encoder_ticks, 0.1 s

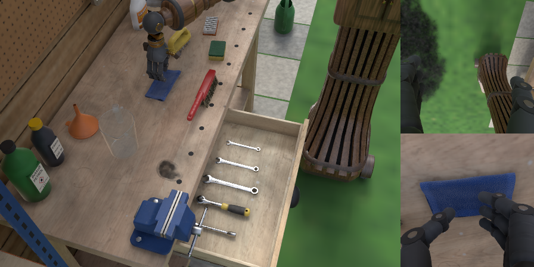R joints 21 64 57 58 -95 -26, 440 -749 226, 0 1 -100, 100 -7 0, 35, tips 0 -27 145, 23 25 147, 0 25 147, -23 25 147. L joints -10 141 120 -47 58 -68, 434 370 454, 0 0 -100, 0 -100 0, 126, tips 0 76 145, 23 -74 147, 0 -74 147, -23 -74 147. Torso joints 790. Camera 1518 -172 1350, -58 -23 -78, -32 95 -5
2291,2779,2692,2708,968,1755,35,0,-27,145,23,25,147,0,25,147,-23,25,147,1938,3653,3418,1513,2706,1275,126,0,76,145,23,-74,147,0,-74,147,-23,-74,147,790

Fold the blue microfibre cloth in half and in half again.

2290,2774,2690,2704,973,1749,39,0,-31,145,23,29,147,0,29,147,-23,29,147,1937,3651,3416,1511,2707,1276,126,0,76,145,23,-74,147,0,-74,147,-23,-74,147,790
